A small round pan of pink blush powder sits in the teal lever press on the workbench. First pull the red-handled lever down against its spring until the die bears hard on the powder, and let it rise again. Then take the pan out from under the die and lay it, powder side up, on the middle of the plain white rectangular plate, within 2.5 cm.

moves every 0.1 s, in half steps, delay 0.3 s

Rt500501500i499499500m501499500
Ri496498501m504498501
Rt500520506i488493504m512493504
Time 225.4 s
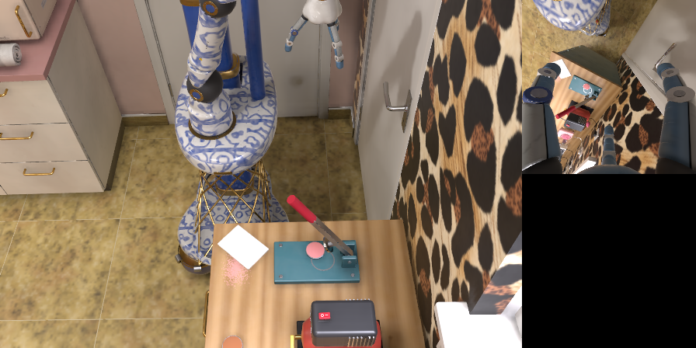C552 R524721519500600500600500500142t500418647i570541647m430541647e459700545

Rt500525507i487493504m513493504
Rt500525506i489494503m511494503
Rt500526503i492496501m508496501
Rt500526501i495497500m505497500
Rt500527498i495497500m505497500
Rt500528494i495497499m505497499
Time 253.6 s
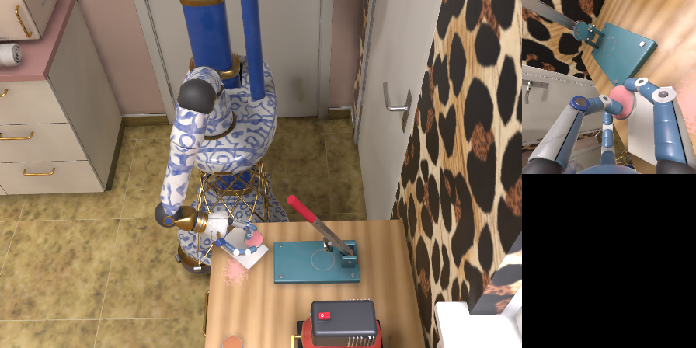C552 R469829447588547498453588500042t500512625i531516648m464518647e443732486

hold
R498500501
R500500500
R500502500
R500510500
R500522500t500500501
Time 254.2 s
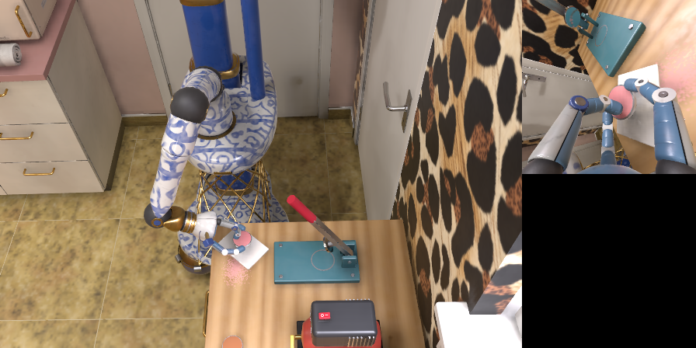C552 R466832449588547499453588500042t500512625i530516648m464518647e440735484

R500528500
R500528500t500500499
R500522500t500499500
R500514500
hold
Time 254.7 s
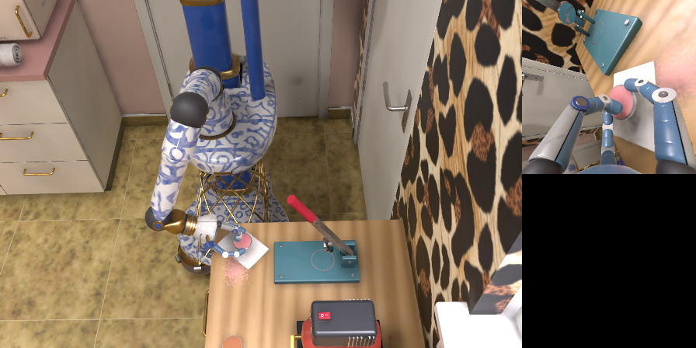C552 R466837449588547499453588500042t500512626i530516648m464518647e440739481

hold
hold
Rt500493505i505503500m494504500
Rt500496501m493504500
Rt500496501i506503500m493504500
Rt500490509i504503500m496503500
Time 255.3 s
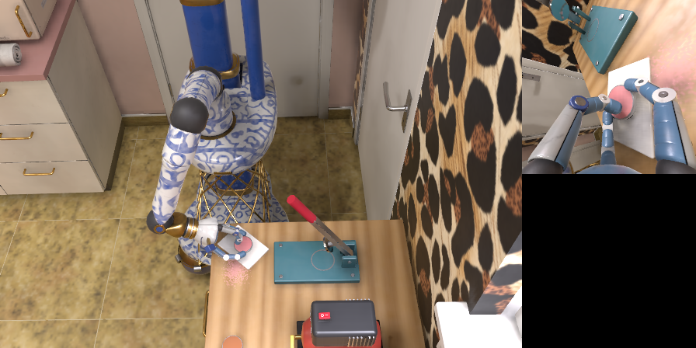C552 R466839449588547499453588500041t500510627i531517648m464518647e439740481

Rt500490509i501501500m500502500
Rt500490508m502502499
Rt500489507i499500499m503502499
Rt500488507m504503499
Rt500488507
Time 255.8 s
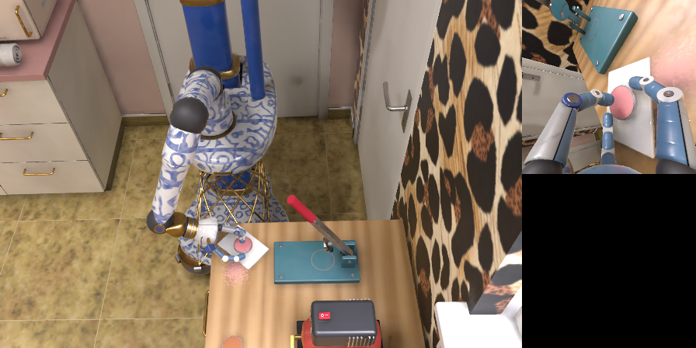C552 R466839449588547499453588500045t500497637i536520648m458522647e439740481

Rt500490504m501503500
Rt500490503m499503501
Rt500490503m499502501
R500498500t500489502m499501501
R498484501500500500500t500489502m497500501
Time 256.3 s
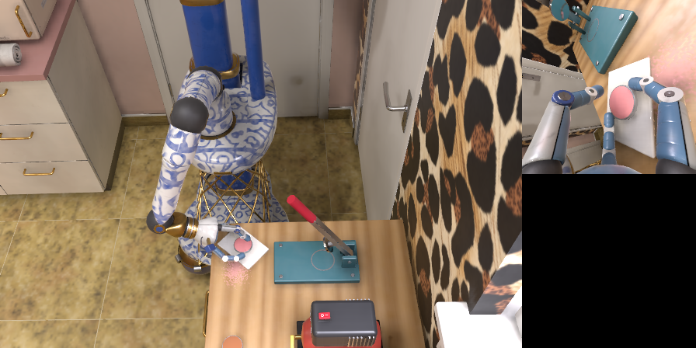C552 R466839449588547499453588500056t500478647i535520647m461522647e439740481

R494464501t500489502m496500501
R485436501t500489501m499500500e504460525
R476418501t500489501
R468414503t500489501
R462416501t500489500
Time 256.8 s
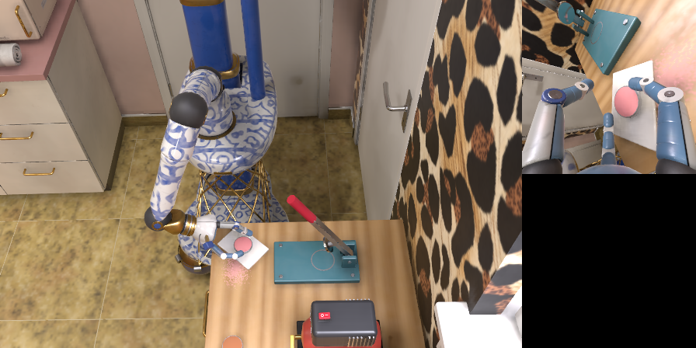C552 R464831449588547499453588500068t500462650i535520647m458523648e440734484

R469436500t500489500m500500499
R480458501t500489499
R491480500t500489499
R497492499t500491499
Rt500493499
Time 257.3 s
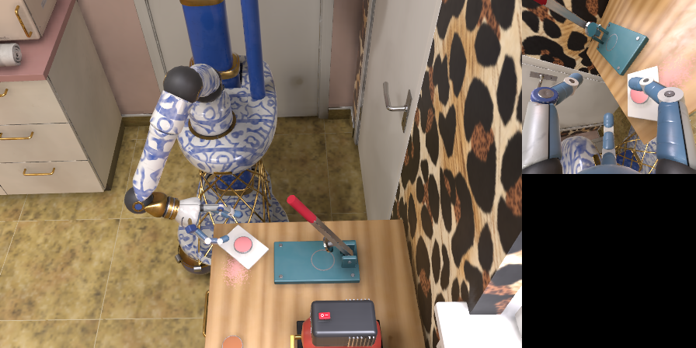C552 R456813449588547499453588500079t500445650i535520647m459523647e437724493

Rt500495500
Rt500496500
Rt500497500
Rt500496500
hold
Rt500496500
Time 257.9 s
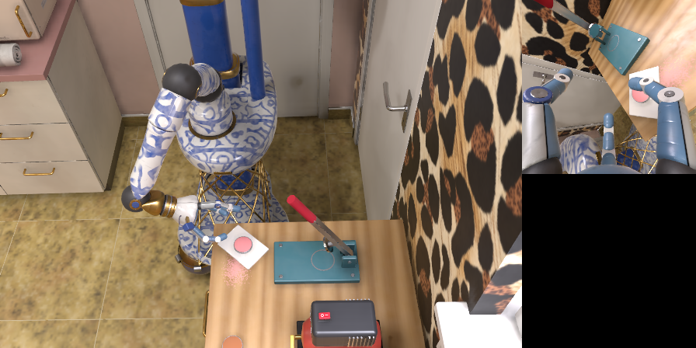C552 R456812449588547499453588500089t500430649i535520647m459523646e437723493

Rt500496499
Rt500496499
Rt500496499
hold
Rt500498500
Rt500498500
Rt500497500
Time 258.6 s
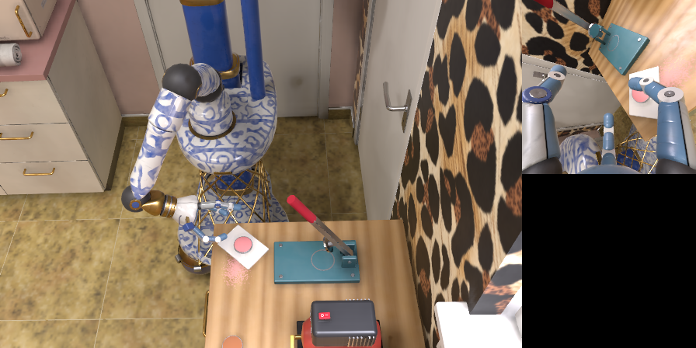C552 R456812449588547499453588500093t500424648i535520647m459523646e437723493

Rt500497499
Rt500496499
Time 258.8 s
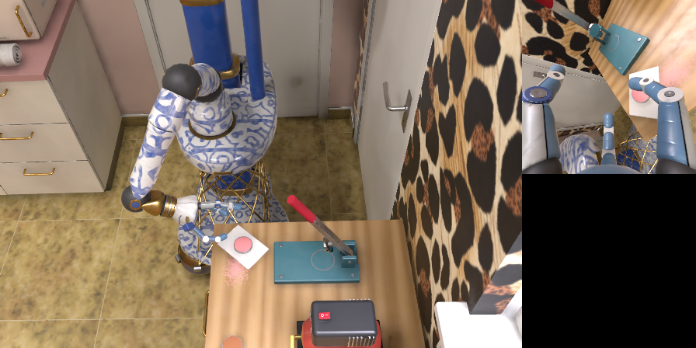C552 R456812449588547499453588500094t500423648i535520647m459523646e437723493

Rt500496499
hold
Rt500496499
Rt500495498
done
